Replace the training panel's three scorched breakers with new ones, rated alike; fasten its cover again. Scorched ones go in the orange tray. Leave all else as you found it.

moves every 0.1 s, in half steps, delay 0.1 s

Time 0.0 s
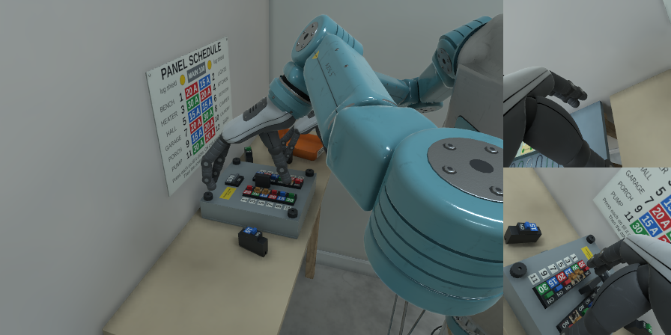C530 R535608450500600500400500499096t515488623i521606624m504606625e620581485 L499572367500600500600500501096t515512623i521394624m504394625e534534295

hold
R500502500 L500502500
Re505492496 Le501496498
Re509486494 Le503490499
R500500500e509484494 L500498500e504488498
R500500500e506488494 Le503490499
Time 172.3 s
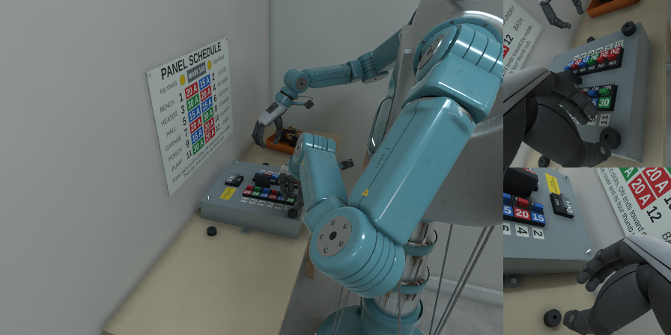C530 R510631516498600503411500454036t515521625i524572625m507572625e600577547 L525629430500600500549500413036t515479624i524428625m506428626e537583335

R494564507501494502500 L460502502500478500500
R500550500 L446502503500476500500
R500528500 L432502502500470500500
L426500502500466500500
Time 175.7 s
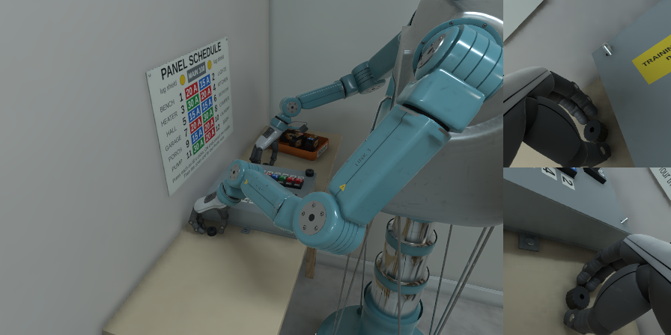C530 R509654518497600503413499450033t515523625i524571625m507571625e598584540 L470653432499600503599501484033t515478624i524429625m506429626e532593364

Rt500506500i500495500m500495500 Lt500495500i500505500m500506500
Rt500505500i500493500m500494500 Lt500496500i500505500m500506500
Rt500505500i500493500m500495500 Lt500496500i500505500m500506500
Rt500500499i500494500m500497500 Lt500496500i500505500m500506500
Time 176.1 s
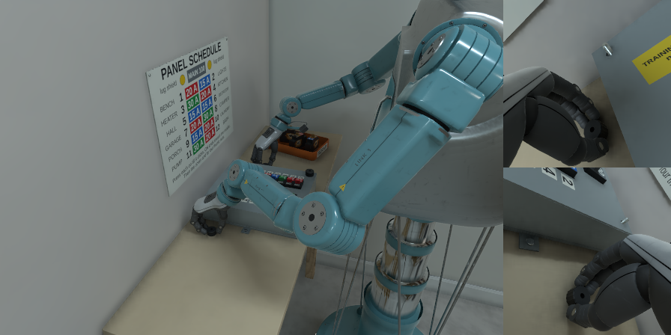C530 R509654518497600503413499450021t515529625i524564626m507565626e598584540 L470653432499600503599502484021t516473625i524436626m507437626e532593364

Rt500505499i500498499m500498499 Lt500501500i500506500m500500499
Rt501511497i499497498m499496498 Lt500495499i499502499m500503498
Rt502517495i499495497m499494497 Lt501489497i499503498m500505497
Ri499494498 Lt501487496
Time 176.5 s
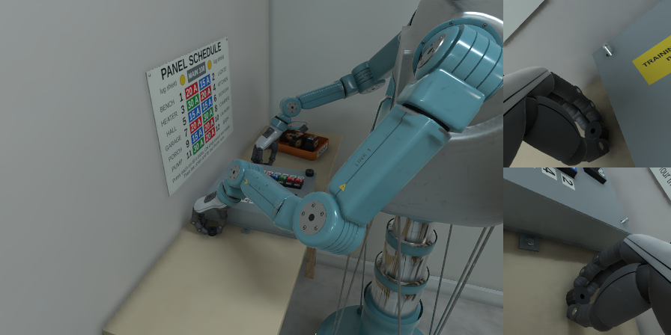C530 R509654518497600503413499450019t515530624i524563625m506564625e598584540 L470653432499600503599501484020t515473625i524438625m507438625e532593364

R500490500i499492498m500493497 L500490500t501489497i499504499
R500472500 L500474500
R500448500 L500450500m499506498
R498424501e504468528 L502426499
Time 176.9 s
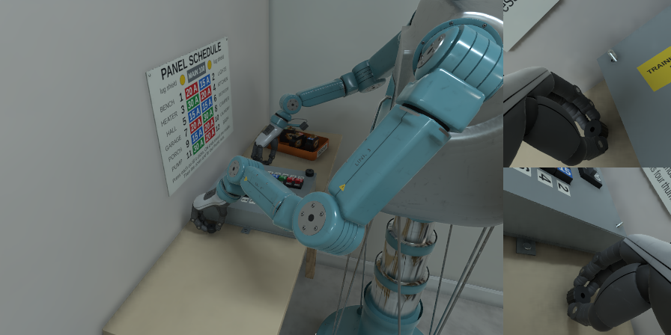C530 R509648518497600503413499450018t515531624i525563625m506564625e599582542 L470648431499600504599502484019t516471624i524437625m507438625e531593362

R495408498500496500500 L501412502500496500500
R488408490499492498500 L498412507500490500500i499506498
R468430478499484498500 L497432516500482500500t500488497m500506498
R444464463500474500500 L498462522500472500500
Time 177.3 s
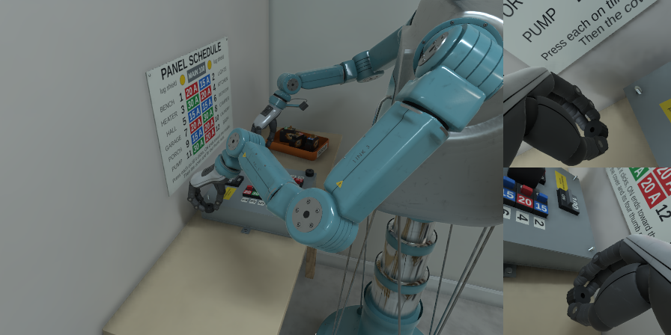C530 R506630515497600503417499445018t515531624i525563625m506564625e595575546 L470631433498600504600502491019t516471624i523437625m506438625e528590363

R431492451498468501500 L495486525498466501500t500490498i500505499m500505499e490500555
R427500446497464499500 L495498527498464501500
R431500451500466500500 L493498528500464500500m500505498
R441504456501470502500 L495500527500466500500
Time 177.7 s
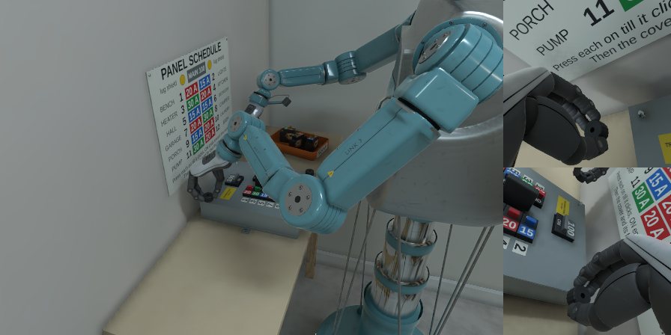C530 R491629505497600501433499426018t515531624i525563625m506564625e576575536 L469629439498600503598502517019t515471624i524437626m506438626e527590376

R457512469501478502500 L495500527500466500500
R474522482500488500500 L498500529500464500500
R488522492 L496500529500464500500
L495500527500466500500
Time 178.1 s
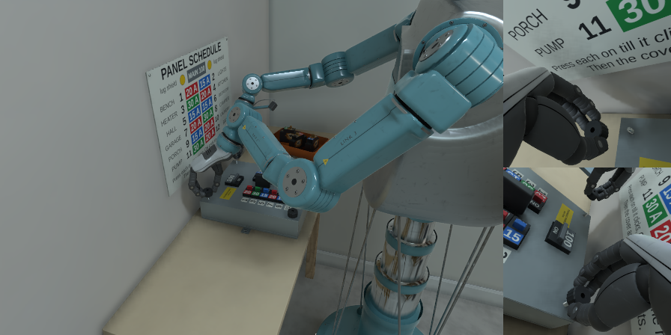C530 R485633500497600501441499419018t515531624i525563625m506564625e567574527 L468629444497600502591501542019t515472624i524437625m506438626e527589390

L495502527498466501500t500489497
L496508525498468501500t500490497e498474558
L497514520501474502500t500489497e494474543
L498518511501484502500t501488497i499506498m500506498e495482525
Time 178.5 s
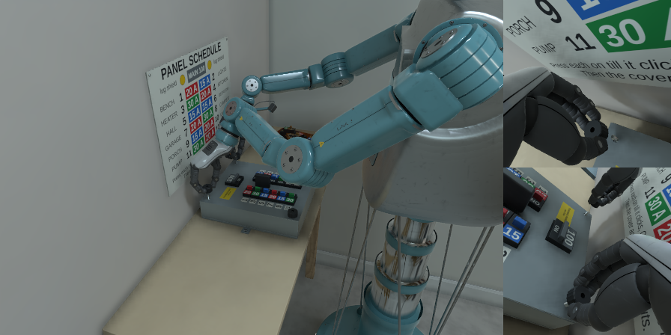C530 R485633500497600501441499419018t515531624i525563625m506564625e568574527 L467630450496600501579502562019t515471624i524437626m506438626e527583402

R500500500 L500516506500492500500t501489497i499505498e499490513
R500500500500498500500 L501510502t501490497m500505498
hold
Lt500490498
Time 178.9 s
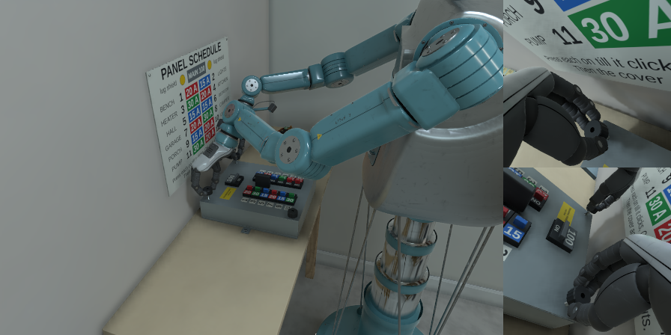C530 R485633500497600501442499419018t515531624i525563625m506564625e567574527 L467633450496600501576502565019t515471624i524437625m507438626e526582404

hold
R500504500 L500504500
R503514501 L500512500
R503520501 L500520500e497498497
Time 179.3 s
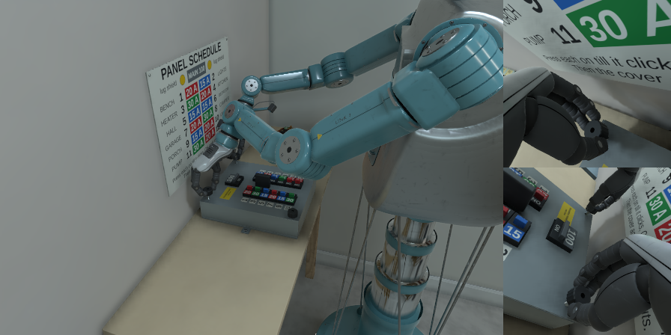C530 R485634500497600501442499419018t515531624i525563625m506564625e567574526 L467634450496600501576502565019t515472624i524438625m507438626e527582404

R501520502 L500520500e495496498
R500516500500510500500 L497516499500508500500e496500489
R500508500500524500500 L498508501500524500500
R500502500500538500500 L500502500500540500500
